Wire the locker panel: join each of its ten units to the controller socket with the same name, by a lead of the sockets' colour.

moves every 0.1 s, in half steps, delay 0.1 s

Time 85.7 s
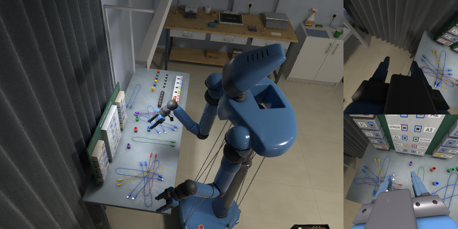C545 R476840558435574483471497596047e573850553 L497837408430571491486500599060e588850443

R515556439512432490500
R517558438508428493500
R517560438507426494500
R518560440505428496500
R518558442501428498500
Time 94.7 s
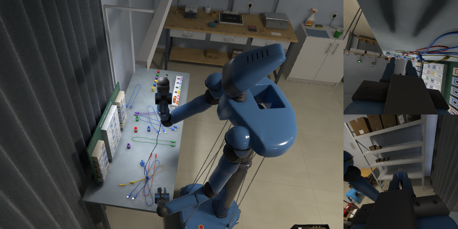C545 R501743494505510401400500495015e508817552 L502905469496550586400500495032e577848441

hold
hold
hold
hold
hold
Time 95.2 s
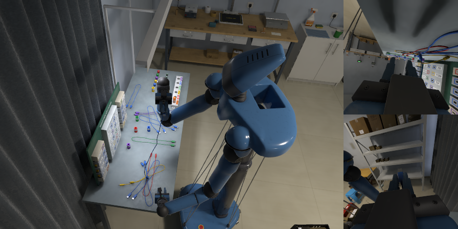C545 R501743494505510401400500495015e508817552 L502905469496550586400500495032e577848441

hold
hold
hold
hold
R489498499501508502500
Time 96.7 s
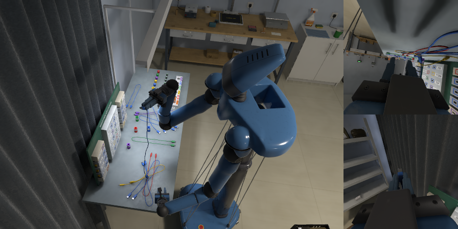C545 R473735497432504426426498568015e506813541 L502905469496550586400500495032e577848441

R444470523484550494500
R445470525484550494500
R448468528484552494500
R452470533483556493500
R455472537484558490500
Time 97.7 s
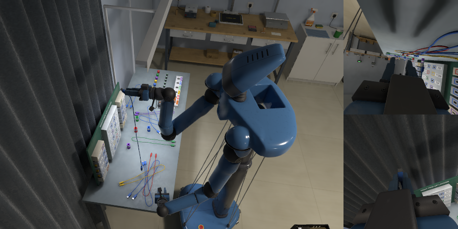C545 R449725515403511521523522595015e510798507 L502905470496550586400500495032e577848441

R518542505511566482500 L498498501
R527542500517564487500 L490492507502494501500
R530538497520558490500 L474484518504488501500
R529528498519548494500 L450472536504478501500
R524520497518538497500 L426462552505466503500
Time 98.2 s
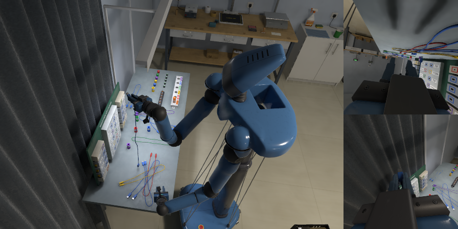C545 R455736515435514575576505565015e519799496 L496902474487548587401500485032e577848441

R516514499512524498500 L412474562505458503500
R511508501508514500500 L409492565502456501500
R504508501 L428514553499460498500
R500512500 L453532537495466497500
R500518500 L475532520495476497500
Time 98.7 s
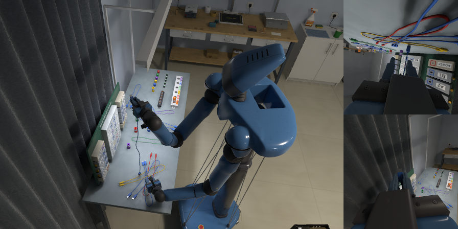C545 R458739515445509583584500555015e520801496 L477901488460547578411500454032e577848444

R502522499 L488522510496486499500
R502514499 L497512503
L500504500498498501500
hold
hold
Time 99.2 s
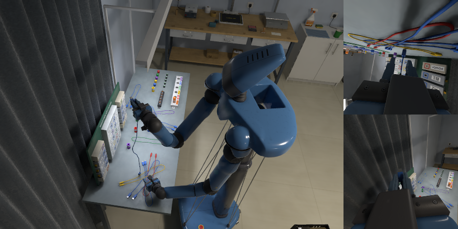C545 R458742515445509583583500555015e522804497 L474905490453550573416499446032e577848446

hold
hold
hold
hold
hold
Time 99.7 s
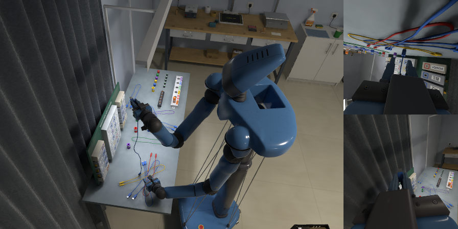C545 R458742515445509583583500555015e522804497 L474905490453550573416499446032e577848446

hold
hold
hold
hold
hold
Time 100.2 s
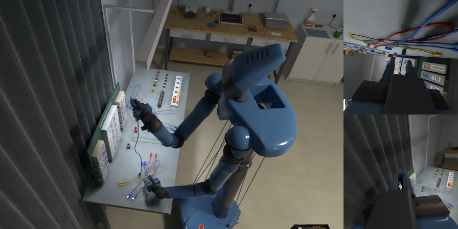C545 R458742515445509583583500555015e522804497 L474905490453550573416499446032e577848446

hold
hold
L501500502502498499497
L500510506504494501497
L497522511506490505500
R501500502 L491536519508480506500
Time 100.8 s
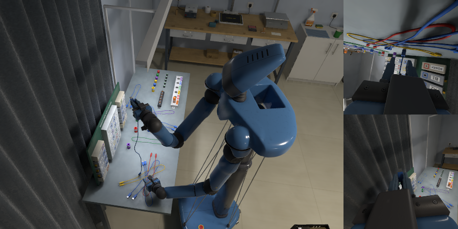C545 R458742515445509583583500555015e522804497 L474906490451549573417500444032e577849446

L483546526509472508500
L476540530506472507500
L468528533503476503500
L466514533502482501500
L467504531502488499500
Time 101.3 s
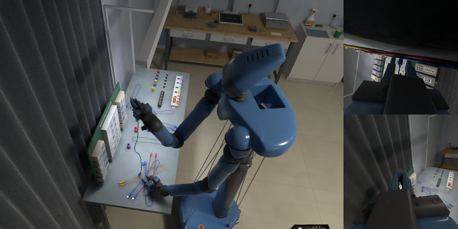C545 R458742515445509583583500555015e522804497 L469916498434541563431500428029e573848449

L470496526502492499500
L477492520
L485492513501500502500
L492496507
L495498504
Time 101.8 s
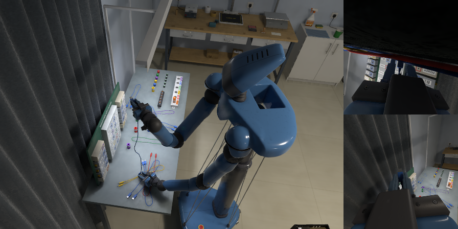C545 R458742515445509583583500555015e522804497 L462916504430540559436501423029e566845453

hold
hold
L502500499500500500471
hold
hold
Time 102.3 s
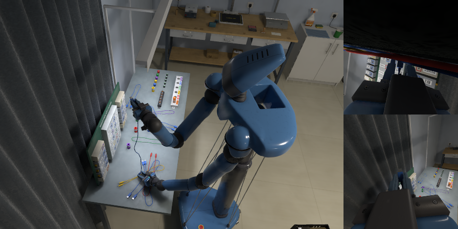C545 R458742515445509583583500555015e522804497 L461915504430540559436501423029e565845453

hold
hold
hold
hold
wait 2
R499508511500504500500 L498486501501502504500
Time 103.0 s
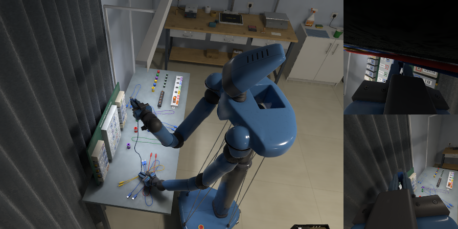C545 R458742515445509583583500555015e522804497 L461915504430540559436501423014e565845453

R495522526499506498500 L498468501503506510500
R490542551500510494500 L495442497505510517500
R489560574499512490500 L492418494506514525500
R489574589498514488500 L490398488505516532500
R493580594497516489500 L493386483505518536500
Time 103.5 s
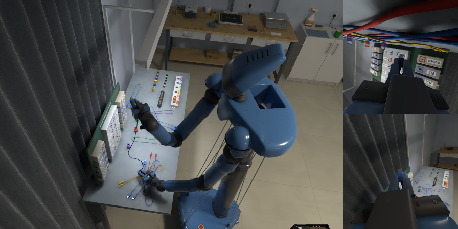C545 R456753528453512587588496548015e520813507 L460901503430527566430493429014e570847450

R495584593496514487500 L496380478501518539500
R500586590497512484500 L496376474498514542500
R503588587497512484500 L495374470494514543500
R504588584495510483500 L495374468492512544500
R504590582492506481500 L494374466486510544500
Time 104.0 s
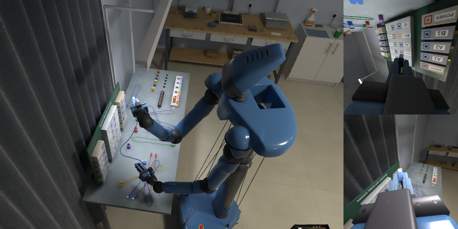C545 R455775551465519592591486538015e522824522 L458871497435505575427468439014e574848447

R505592578492502481500 L492376467480508546500
R505596572490500482500 L486378467473508548500
R501596566490496480500 L478382467466506548500
R494596558488488481500 L466392471456502549500
R485594548484482482500 L456404478447500547500
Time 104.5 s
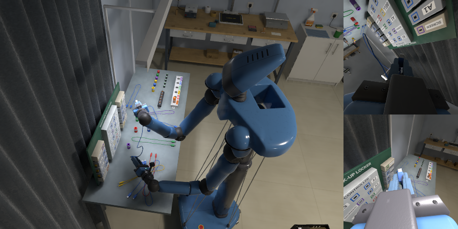C545 R456801572471532590588472538015e530835537 L455838488441495581446427457014e569847444

R474584533483478484500 L442424486440496543500
R462570520482474489500 L432444495436492538500
R451558504482468495500 L425462506435492534500
R443548492480464498500 L421478513431492529500
R439542479481462499500 L425496522428492524500
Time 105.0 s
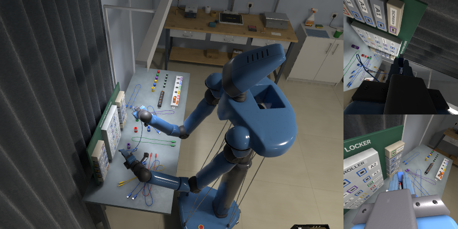C545 R447822580457549576573470561015e537840546 L438819485437517576482402507014e549839444

R436540469482462501500 L433512528427494520500
R442542459482462501500 L444526538427498516500
R450548450481462499500 L457536544427502514500
R460556443480462498500 L473550550426506510500
R469566438480462498500 L486562552425508506500
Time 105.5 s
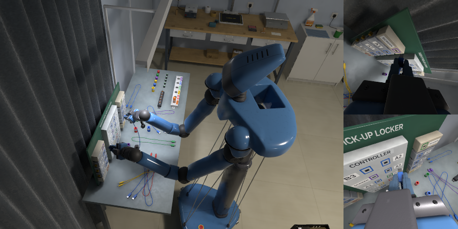C545 R430837569434562543544484589015e538841549 L420824495429551548501432573014e533827457

R481574437482466495500 L496570549426512504500
R488580441483470493500 L503574543429514500500
R486578454486474494500 L499574532439510499500
R483572470490480495500 L489566520452506500500
R478554484493488496500 L480552510469504501500
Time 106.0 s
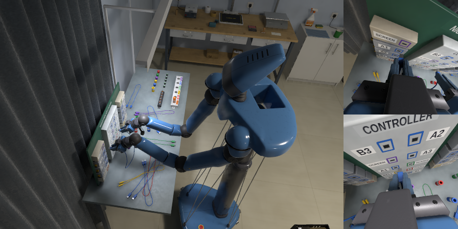C545 R425857555429569514517497599015e542842551 L418843506431570516511489599014e531821470

R475536495496494499500 L478534504486502502500
R481520499 L484520501496500501500
R489508499 L489510499
R496500499
hold
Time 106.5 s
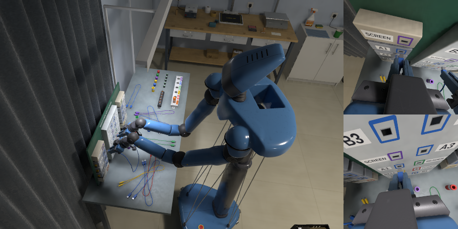C545 R420865554430570509513500599015e539841551 L414851507430571509512500599014e528817472

hold
hold
R500508500501498502500 L498506501501500502500
R498516499500498506500 L496514499499500504500
R496524499500500508500 L492522500500500506500
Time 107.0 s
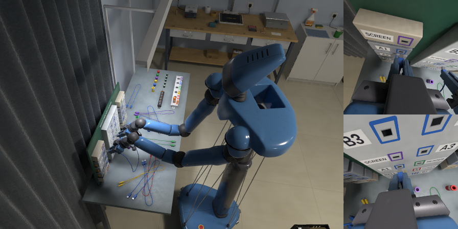C545 R420865554429570509512500599015e540841551 L414851507430570509512500599014e529817472

R492524500500500508500 L488522502500500506500
R489518499 L488516502
R490510501 L490506501
hold
R498498501
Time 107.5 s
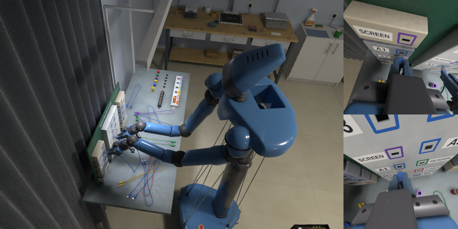C545 R417871554426566509512500599015e540842551 L411856508427568509512501599014e527816472

L502500499
hold
hold
hold
L500500500502500499500
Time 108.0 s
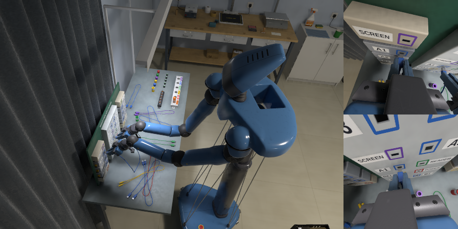C545 R417871554426566509512500599015e540842551 L410856508427568509512501599014e527816472

hold
R496500499 L498500499
R492498500 L494498500
R490498501502500499500 L490498501
R490500501 L488498502
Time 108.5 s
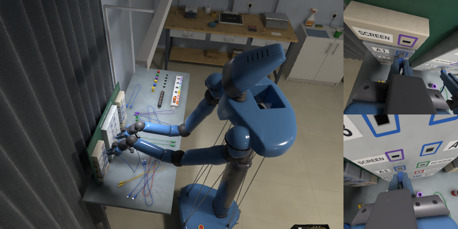C545 R416871554426566509512500599015e539841551 L409856508427568509512500599014e526814472

hold
R496500501 L494498500501500502500
hold
hold
R490500501 L490498501
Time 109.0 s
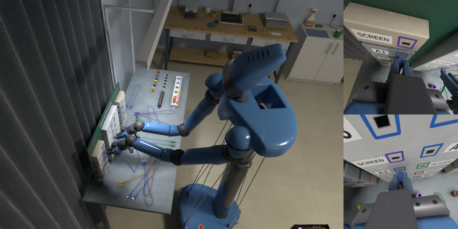C545 R415871554426567509512499599015e538840551 L409856508428568509513500599014e525813473

R485502500501500502500 L484500501501500504500
R482502501499500504500 L480500502
R482502501 L480498502
R478500503 L475498501501500504500
R473502502501500504500 L471500502
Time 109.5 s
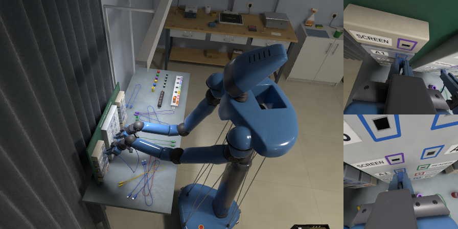C545 R414871554426566509512500599015e536840551 L408856508427568509512500599014e523811473

R473502502 L471500502500500506500
hold
hold
R492500500499500502500 L489498499501500502500
R498500501500500500511 L498498499500500500511
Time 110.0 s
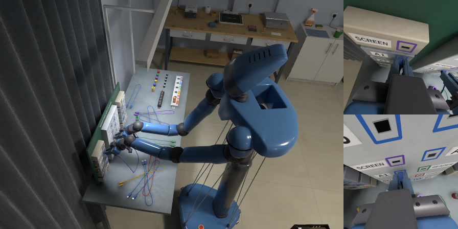C545 R413871554425566510513500599015e535839551 L407856508427568509513500599014e522809473

R500500500499500498500 L499498498
R500500500 L499500498501500502500
hold
R504498499 L502498499
R512494498 L506494500
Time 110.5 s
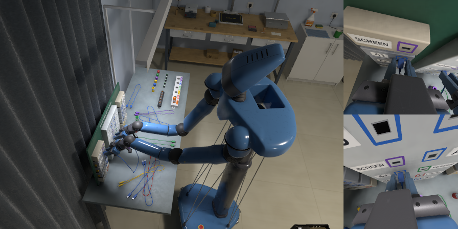C545 R413871554426566510513500599026e536840551 L406856508427568509513500599025e523811473

R525486499 L515492500
R547474496500498500500 L528486496499498498500
R569460494500496500500 L541480490499498496500
R589452496498494499500 L554476479498498494500
R600446499497492497500 L564474470498498494500
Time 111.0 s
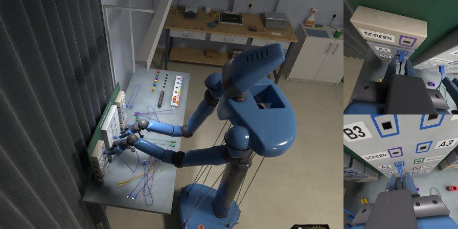C545 R425864554426567508511500599026e544843551 L413853506428569508512500599025e528817472

R604444504498488494500 L570474460501498496500
R603446509498486494500 L575476450501498496500
R602448513499486496500 L579478437500498494500
R599448518499484496500 L582480427502498493500
R598448521499484496500 L583482421503498495500
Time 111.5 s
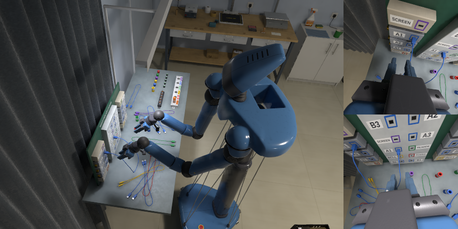C545 R453849556428569498499502600026e563849553 L434846493432573508510499600025e542832464

R594450522501484498500 L581482415503498497500
R581456519503488497500 L580484411503498497500
R564466518504490499500 L577488410503498497500
R541478513 L573490409
R523486508502496499500 L572492405502496499500
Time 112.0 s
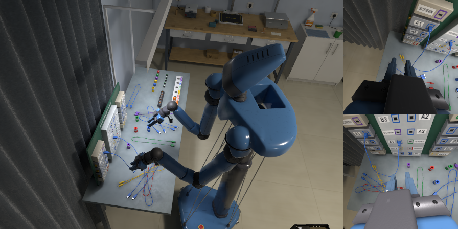C545 R475838561430570491487500599026e574850553 L456841469434574509508495600025e558842453

R512494505 L570492406502494499500
L569492404502494499500
L569494402501494502500
L568494400499492502500
L568494400496490501500
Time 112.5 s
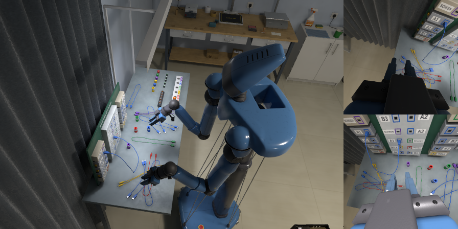C545 R477837561430571490486500599026e575850553 L477839440432573506503494600025e577848444

L568494400496488501500
L566496401497486503500
L563496404495484504500
L552496417494484502500
L542496433494488502500
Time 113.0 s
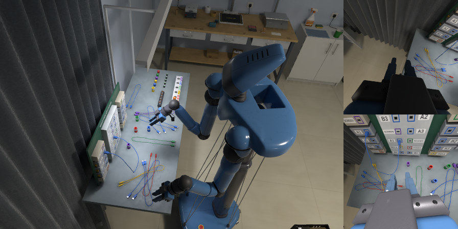C545 R477837561430571490486500599026e575850553 L493838417430572497492497600025e587850443

L528498454496492501500
L516498470496494501500
L506500486498496501500
hold
hold
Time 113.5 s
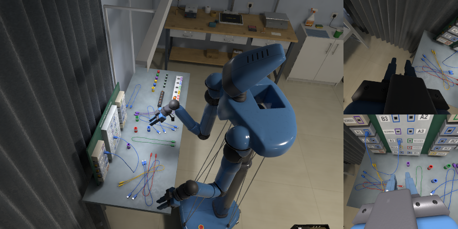C545 R477837561430571490486500599026e575850553 L498837408430571491486500599025e590850444

hold
L502500499 B501500495
B505500482
B509499464
B513498449
B515498441
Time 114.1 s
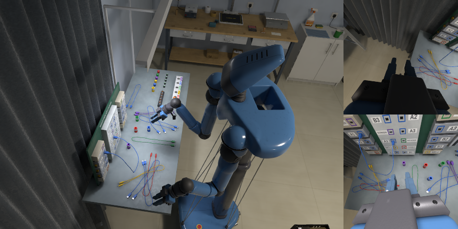C545 R481836573429571497496499600026e576850556 L487837418429570498496499600025e581850445

B515498441
B513498447
B509499460
B505500478
hold
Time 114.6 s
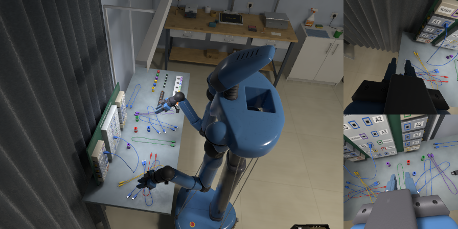C545 R487837594430571509512500599026e580850560 L467837441430571509513500599025e567850450

hold
hold
hold
hold
hold
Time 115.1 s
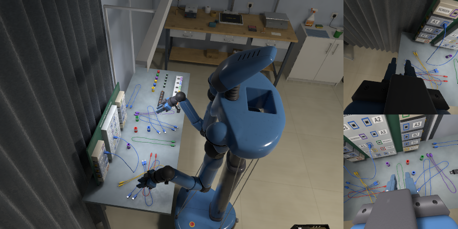C545 R488837594430571509513500599026e580850560 L468837440430571510513500599025e566850450

hold
hold
hold
R500502500 L500504500
R500514500e500516500 L500514500e500516500
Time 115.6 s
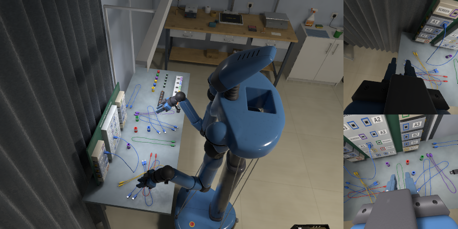C545 R488837594430571509513500599026e580850560 L468837440430571510513500599025e566850450

R500532500e500532500 L500530500e498532499
R500544500e502542499 L500542500e502542499
R500552500e507542496 L500552500e509542502
R500550500e507542496 L500550500e507542502
R500538500e500540500 L500540500e500540500
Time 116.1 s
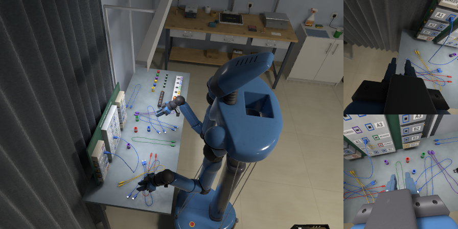C545 R488849594430571509513500599026e581860559 L468849440430571510513500599025e567860451

R500536500e498540501 L500536500e498540501
R500540500e500540500 L500540500e500540500
R500538500e498540501 L500538500e498540501
R500534500e497540503 L500534500e496540499
R500524500e489538505 L500524500e489538497
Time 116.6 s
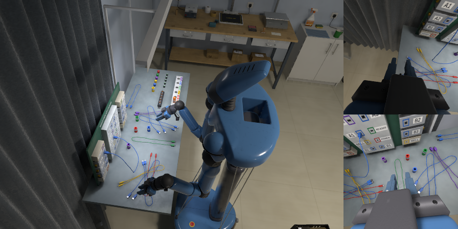C545 R488859594430571509513500599026e581869559 L468859440430571510513500599025e567869451

R500510500e491522505 Le491522497
hold
hold
hold
L502502499
